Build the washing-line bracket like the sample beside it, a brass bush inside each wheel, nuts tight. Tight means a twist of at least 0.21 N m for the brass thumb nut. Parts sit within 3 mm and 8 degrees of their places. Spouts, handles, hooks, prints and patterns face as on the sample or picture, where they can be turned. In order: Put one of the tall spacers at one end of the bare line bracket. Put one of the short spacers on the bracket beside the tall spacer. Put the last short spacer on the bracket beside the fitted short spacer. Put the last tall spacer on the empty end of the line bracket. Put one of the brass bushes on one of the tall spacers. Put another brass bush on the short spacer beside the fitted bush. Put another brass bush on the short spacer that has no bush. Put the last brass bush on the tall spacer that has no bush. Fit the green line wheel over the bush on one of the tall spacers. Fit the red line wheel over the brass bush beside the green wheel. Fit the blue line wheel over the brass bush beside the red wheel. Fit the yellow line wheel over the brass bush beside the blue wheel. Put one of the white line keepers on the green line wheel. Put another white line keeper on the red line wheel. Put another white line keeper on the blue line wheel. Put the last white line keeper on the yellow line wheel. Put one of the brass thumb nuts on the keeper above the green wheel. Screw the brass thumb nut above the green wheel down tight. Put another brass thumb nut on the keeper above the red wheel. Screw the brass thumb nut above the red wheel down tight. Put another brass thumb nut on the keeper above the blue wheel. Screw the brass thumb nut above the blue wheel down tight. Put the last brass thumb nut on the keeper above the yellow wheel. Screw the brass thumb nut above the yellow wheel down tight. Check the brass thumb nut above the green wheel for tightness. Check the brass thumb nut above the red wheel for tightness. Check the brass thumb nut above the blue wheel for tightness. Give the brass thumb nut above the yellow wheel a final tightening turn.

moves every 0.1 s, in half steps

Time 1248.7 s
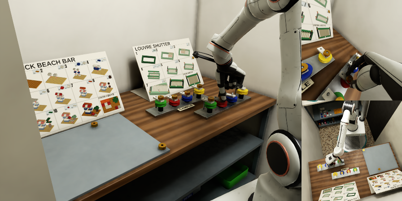C524 R588608504499600501566500575000t505552677i537580679m509563599r486559589l469558580e582494385

Rt510506499i496493497
Rt511506499i495494497
Rt512506498i494494497
Rt513506498i493494497
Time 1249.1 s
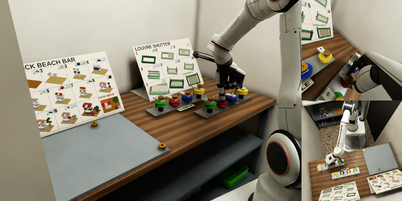C524 R588608504499600500566500575003t508549677i533583679m509563599r486559589l469558580e582494385

Rt514507498i493493497
Rt514509497i493491496
Rt512511497i494490497
Rt510512497
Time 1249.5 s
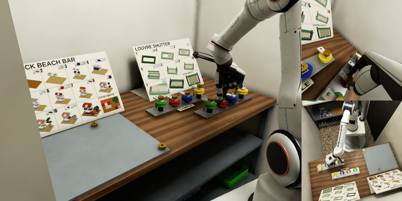C524 R588608505499600500566500575009t518545677i523587679m509563599r486559589l469558580e582494385

Rt504499500i497501500
Rt502496499i499504499
Ri501504499
Rt495498500i506503500
